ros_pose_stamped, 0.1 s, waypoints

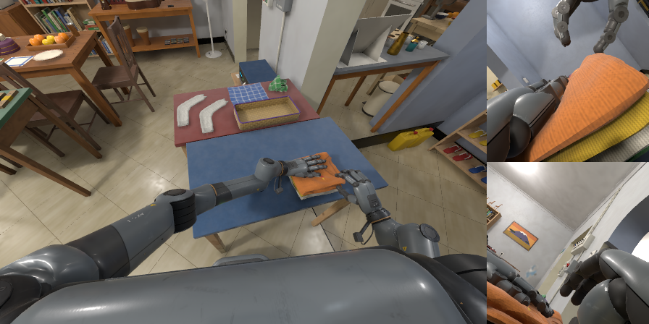R 374 -401 102, 80 16 -57, 57 9 82, 38, tips 17 20 124, 26 74 125, 6 74 124, -15 74 121. L 463 -315 10, 9 -49 -86, -15 85 -50, 28, tips 58 -103 74, 33 -143 96, 6 -153 102, -22 -145 97. Camera 122 -7 648, 57 -6 -82, -10 -99 0
right_pose: {position: {x: 0.3742, y: -0.4013, z: 0.1016}, orientation: {x: 0.568, y: 0.681, z: 0.361, w: 0.288}}
right_gripper: {position: 0.0378}
right_thumb: {thumb_x: 0.0168, thumb_y: 0.0198, thumb_z: 0.1235}
right_index: {index_x: 0.0260, index_y: 0.0740, index_z: 0.1245}
right_middle: {middle_x: 0.0056, middle_y: 0.0741, middle_z: 0.1244}
right_ring: {ring_x: -0.0150, ring_y: 0.0740, ring_z: 0.1210}
left_pose: {position: {x: 0.4634, y: -0.3151, z: 0.0096}, orientation: {x: -0.084, y: 0.962, z: -0.259, w: 0.023}}
left_gripper: {position: 0.0282}
left_thumb: {thumb_x: 0.0577, thumb_y: -0.1031, thumb_z: 0.0739}
left_index: {index_x: 0.0333, index_y: -0.1428, index_z: 0.0960}
left_middle: {middle_x: 0.0056, middle_y: -0.1528, middle_z: 0.1016}
left_ring: {ring_x: -0.0219, ring_y: -0.1445, ring_z: 0.0969}

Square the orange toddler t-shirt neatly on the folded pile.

right_pose: {position: {x: 0.3764, y: -0.3995, z: 0.0976}, orientation: {x: 0.570, y: 0.682, z: 0.358, w: 0.287}}
right_gripper: {position: 0.0380}
right_thumb: {thumb_x: 0.0168, thumb_y: 0.0203, thumb_z: 0.1235}
right_index: {index_x: 0.0258, index_y: 0.0743, index_z: 0.1243}
right_middle: {middle_x: 0.0056, middle_y: 0.0744, middle_z: 0.1244}
right_ring: {ring_x: -0.0154, ring_y: 0.0740, ring_z: 0.1210}
left_pose: {position: {x: 0.4641, y: -0.3160, z: 0.0086}, orientation: {x: -0.085, y: 0.963, z: -0.254, w: 0.021}}
left_gripper: {position: 0.0283}
left_thumb: {thumb_x: 0.0590, thumb_y: -0.1033, thumb_z: 0.0740}
left_index: {index_x: 0.0328, index_y: -0.1428, index_z: 0.0960}
left_middle: {middle_x: 0.0056, middle_y: -0.1525, middle_z: 0.1021}
left_ring: {ring_x: -0.0220, ring_y: -0.1437, ring_z: 0.0975}
